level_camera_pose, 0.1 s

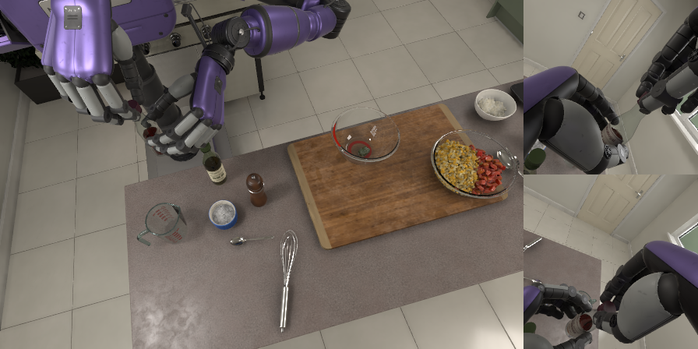R -348 536 477, -2 100 -1, -11 -1 -99, 20, tips 33 58 217, 37 104 220, 7 103 218, -22 99 213, -48 102 191. L -341 647 482, -86 31 -40, -42 0 91, 45, tips 27 -45 218, 36 -115 220, 7 -116 219, -22 -111 212, -48 -114 191. Camera 990, -8 88 47, 100 9 0
R413634369498600499489499401020t500500500i500500500m500500500r500500500l500500500 L415662370414531460458500591045t500500500i500500500m500500500r500500500l500500500

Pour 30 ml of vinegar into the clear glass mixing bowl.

R412634370500600500528500404004t494522493i499482494m501494497 L414662370413531461459500591030t502474494i500514497m500508498r500501500
